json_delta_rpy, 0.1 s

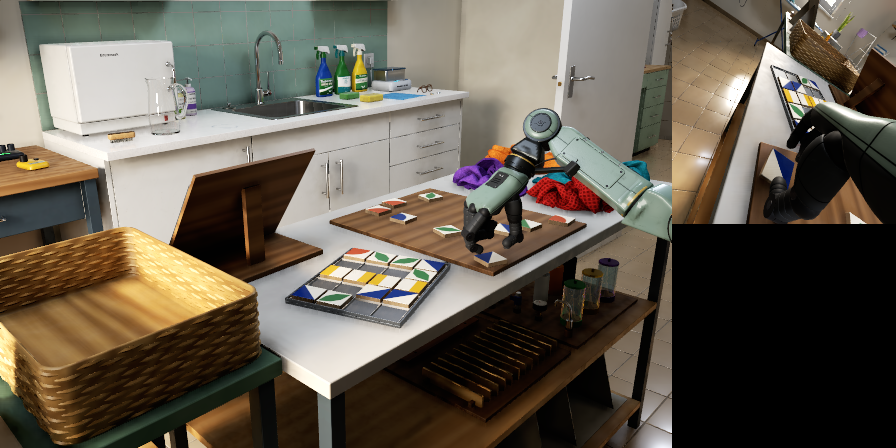R 415 185 35, 0 0 -100, 12 99 0, 31, tips 22 22 130, 22 91 131, 8 52 89, -13 49 80. Base. Camera -402 1028 488, 82 -48 -32, -51 -86 -2

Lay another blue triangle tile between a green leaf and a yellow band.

{"arm": {"position": {"x": -1.1, "y": 0.0, "z": -3.8}}}
